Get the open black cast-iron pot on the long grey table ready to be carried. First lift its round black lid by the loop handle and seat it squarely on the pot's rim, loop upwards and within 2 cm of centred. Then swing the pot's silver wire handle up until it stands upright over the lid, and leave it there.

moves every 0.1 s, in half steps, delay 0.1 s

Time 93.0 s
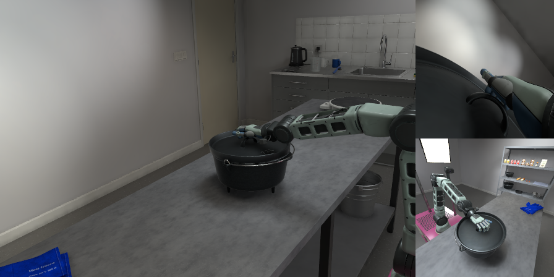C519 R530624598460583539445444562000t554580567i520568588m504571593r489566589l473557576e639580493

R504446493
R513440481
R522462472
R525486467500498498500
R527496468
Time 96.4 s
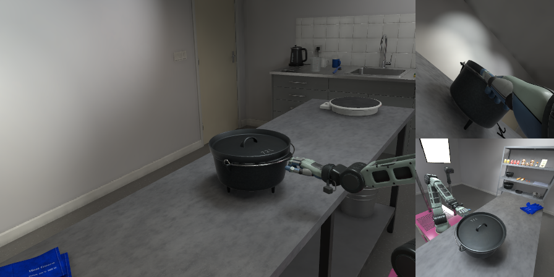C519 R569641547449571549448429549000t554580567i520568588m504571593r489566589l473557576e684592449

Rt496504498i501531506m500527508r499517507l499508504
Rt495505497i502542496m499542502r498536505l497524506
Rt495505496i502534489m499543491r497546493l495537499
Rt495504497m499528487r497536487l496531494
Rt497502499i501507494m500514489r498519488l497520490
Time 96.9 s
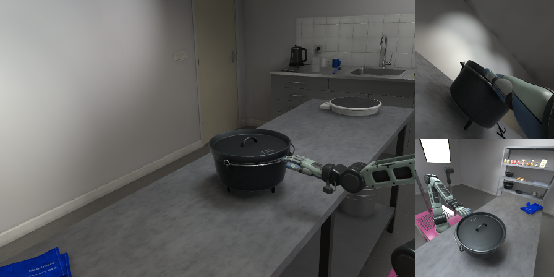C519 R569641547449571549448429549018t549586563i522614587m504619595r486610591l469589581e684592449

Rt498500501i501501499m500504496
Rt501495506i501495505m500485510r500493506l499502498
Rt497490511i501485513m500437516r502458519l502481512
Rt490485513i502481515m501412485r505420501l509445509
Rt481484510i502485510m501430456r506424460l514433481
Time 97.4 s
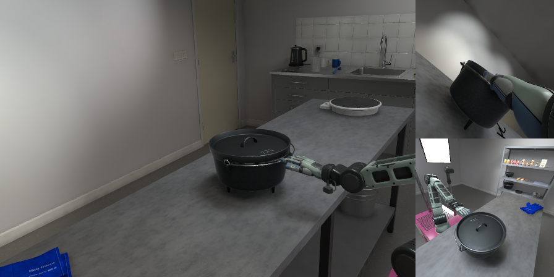C519 R569641547449571549448429549003t545580571i523608593m503583606r486593600l468589582e684592449

Rt486490506m501470455r506456451l510454461
Rt492495502i500493503m500495478l506485465
Rt497497501l502500485
Rt500497501m500501495r500501495l501501496
R495502503l501500498
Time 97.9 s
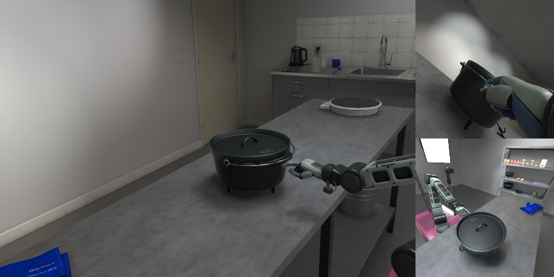C519 R569641547449571549448429549000t527567579i524593601m504533557r492530553l481531547e684592449

R485506511t500498500
R477508517t500499499
R470508521t499500499
R472494520
R487470509
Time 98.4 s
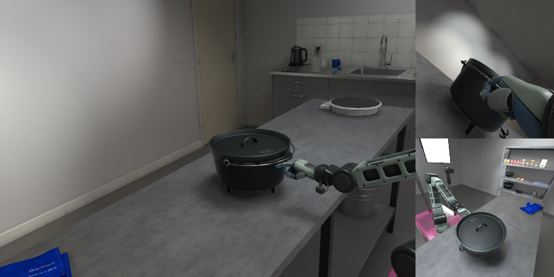C519 R564642552449571549448429549000t528565579i524593602m504534554r492532549l482531546e678588454

R498452501
R500448498
R497444503
R489436512498498500500
R485430525495494497500i499501500
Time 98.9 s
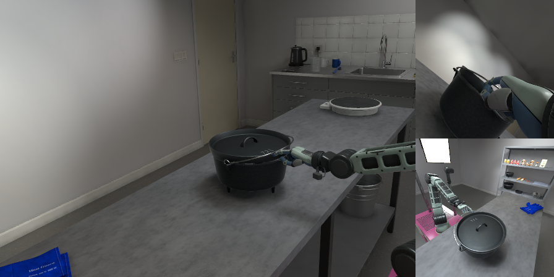C519 R562629553449571548448430549000t527565579i525588603m504534554r492532549l482531546e678589453

R485424542494492492500
R485424550492492490500i499503499
R480426555492492492500
R475432558494492492500
R470440562494492492500
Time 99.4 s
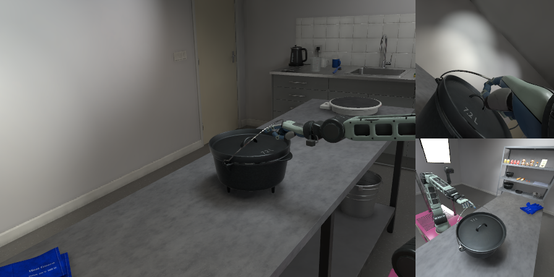C519 R557610565451578539440437549000t527565579i524593602m504534554r492532549l482531546e679584468

R465450557494494492500
R460464550495496495500
R461476540i501500500
R463484530500498500500i501499500
R472490522
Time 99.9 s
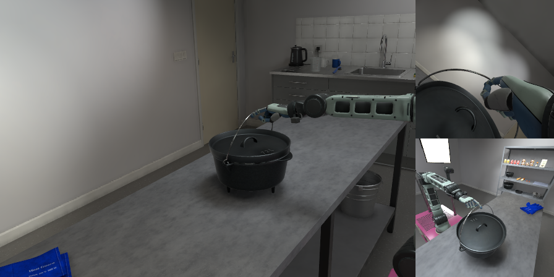C519 R547600579454582534434443549000t527565579i524593602m504534554r492532549l482531546e670579487

R477494517
R482496512
R488496507
R493498504
hold
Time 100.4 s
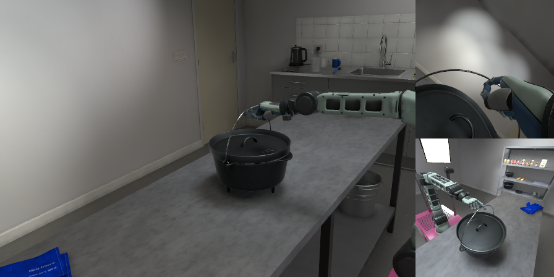C519 R541599583454582534434443548000t527565579i524592602m504534554r492532549l482531546e665578492

hold
R500496498
hold
R508498494
R518496486
R536490474
R556486459
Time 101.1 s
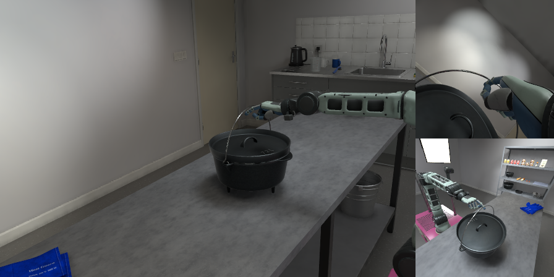C519 R544599581453582534434442548000t527565579i524592602m504534554r492532549l482531546e666578491

R572478446
R582472438
R584468439e562524427
R576468443e555526431
R561474454e546522450
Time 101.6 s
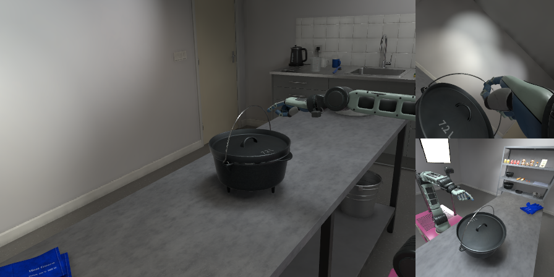C519 R563593567453581534434442548000t527565579i524592602m504534554r492532549l482531546e682582476

R541482469e532516471
R523490481e517510484
R510496492e506504493
Re500500498
hold
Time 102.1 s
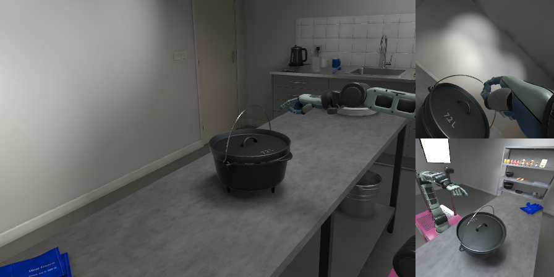C519 R571589561453582534434442548000t527565579i524592602m504534554r492532549l482531546e690586468

hold
hold
hold
hold
hold
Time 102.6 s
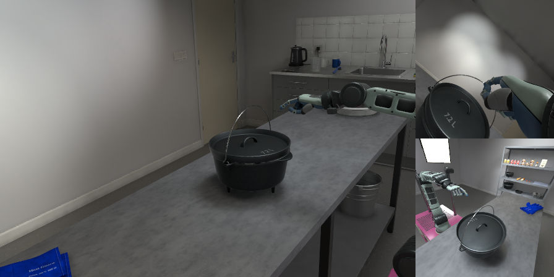C519 R571589561453582534434442548000t527565579i524592602m504534554r492532549l482531546e690586468

hold
hold
hold
hold
hold
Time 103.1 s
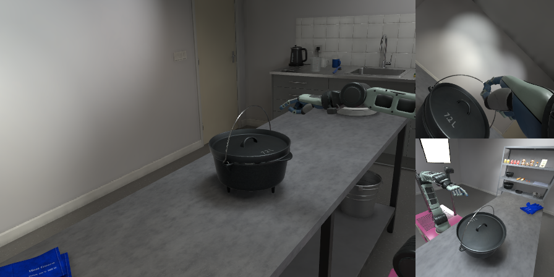C519 R571589561453582534434442548000t527565579i524592602m504534554r492532549l482531546e690586468

done
